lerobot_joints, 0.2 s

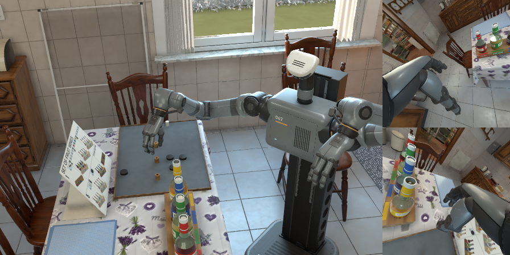R joints 9 66 22 116 72 -86 9, 529 -432 281, 7 3 -100, 98 19 8, 54, tips 17 11 124, 27 82 125, 6 82 124, -13 40 67. L joints 57 114 -16 123 114 -78 32, 461 298 459, 1 -1 -100, -99 17 -1, 96, tips 17 13 122, 29 -106 123, 6 -107 125, -18 -107 121. Torso joints 587. Base. Camera 1532 725 1321, -62 -58 -53, -66 75 -4
{"right_j1.pos": 9.0, "right_j2.pos": 65.6, "right_j3.pos": 21.6, "right_j4.pos": 115.5, "right_j5.pos": 72.1, "right_j6.pos": -85.8, "right_j7.pos": 8.8, "right_grip.pos": 56, "right_thumb_x.pos": 16.6, "right_thumb_y.pos": 11.4, "right_thumb_z.pos": 123.7, "right_index_x.pos": 26.7, "right_index_y.pos": 81.7, "right_index_z.pos": 124.7, "right_middle_x.pos": 5.6, "right_middle_y.pos": 81.6, "right_middle_z.pos": 124.4, "right_ring_x.pos": -13.1, "right_ring_y.pos": 40.3, "right_ring_z.pos": 66.5, "left_j1.pos": 56.7, "left_j2.pos": 114.1, "left_j3.pos": -15.7, "left_j4.pos": 122.6, "left_j5.pos": 113.7, "left_j6.pos": -77.8, "left_j7.pos": 31.7, "left_grip.pos": 100, "left_thumb_x.pos": 16.9, "left_thumb_y.pos": 12.7, "left_thumb_z.pos": 122.0, "left_index_x.pos": 29.1, "left_index_y.pos": -106.0, "left_index_z.pos": 123.5, "left_middle_x.pos": 5.6, "left_middle_y.pos": -106.9, "left_middle_z.pos": 124.6, "left_ring_x.pos": -18.0, "left_ring_y.pos": -107.0, "left_ring_z.pos": 121.0, "t1.pos": 587.3, "forward.pos": 0.0, "left.pos": 0.0, "turn_left.pos": 0.0}

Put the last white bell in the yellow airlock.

{"right_j1.pos": 0.8, "right_j2.pos": 63.7, "right_j3.pos": 29.5, "right_j4.pos": 115.5, "right_j5.pos": 68.7, "right_j6.pos": -86.7, "right_j7.pos": 8.5, "right_grip.pos": 56, "right_thumb_x.pos": 16.7, "right_thumb_y.pos": 11.4, "right_thumb_z.pos": 123.6, "right_index_x.pos": 26.5, "right_index_y.pos": 81.8, "right_index_z.pos": 124.7, "right_middle_x.pos": 5.6, "right_middle_y.pos": 81.7, "right_middle_z.pos": 124.3, "right_ring_x.pos": -13.3, "right_ring_y.pos": 40.2, "right_ring_z.pos": 66.2, "left_j1.pos": 56.7, "left_j2.pos": 114.1, "left_j3.pos": -15.7, "left_j4.pos": 122.7, "left_j5.pos": 113.6, "left_j6.pos": -77.8, "left_j7.pos": 31.7, "left_grip.pos": 100, "left_thumb_x.pos": 16.9, "left_thumb_y.pos": 12.7, "left_thumb_z.pos": 122.0, "left_index_x.pos": 29.1, "left_index_y.pos": -106.0, "left_index_z.pos": 123.5, "left_middle_x.pos": 5.6, "left_middle_y.pos": -106.9, "left_middle_z.pos": 124.6, "left_ring_x.pos": -18.0, "left_ring_y.pos": -107.0, "left_ring_z.pos": 121.0, "t1.pos": 587.3, "forward.pos": 0.1, "left.pos": -0.2, "turn_left.pos": 0.0}
